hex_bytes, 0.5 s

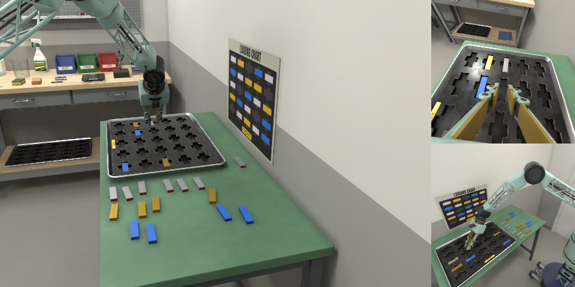R -289 566 1620, -15 81 57, 96 -2 28, 26. Base. Camera 651, 0 39 92, 100 0 0

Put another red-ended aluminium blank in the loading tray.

3407C54A88117FC7F5DA5800800800
